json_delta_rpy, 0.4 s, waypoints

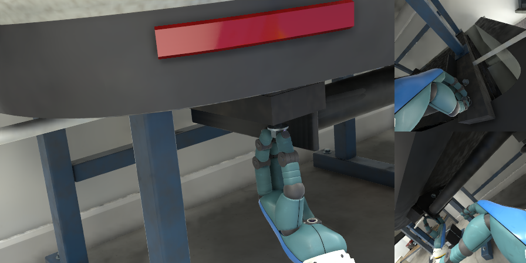R 346 47 97, 12 99 0, 99 -12 0, 96, tips 15 -12 123, 21 106 124, 4 106 125. L 451 246 175, 1 1 100, -94 34 0, 10, tips 15 -35 124, 23 -59 125, 6 -61 125. Base. Camera 8 667 363, 79 -56 -27, -60 -80 -11

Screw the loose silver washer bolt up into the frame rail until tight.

{"right": {"position": {"x": -0.2, "y": -0.4, "z": 0.2}, "index": {"index_x": 0.0, "index_y": 0.4, "index_z": 1.0}}, "left": {"position": {"x": 1.4, "y": -0.3, "z": 0.9}, "rotation": {"roll": 0.4, "pitch": -0.2, "yaw": 50.0}, "grip": 0.00, "thumb": {"thumb_x": 1.2, "thumb_y": -15.7, "thumb_z": -5.3}, "index": {"index_x": -0.4, "index_y": 6.3, "index_z": -2.4}, "middle": {"middle_x": -0.7, "middle_y": 10.0, "middle_z": -4.3}}, "base": {"forward": -0.1, "left": -0.1, "turn_left": 0.0}}
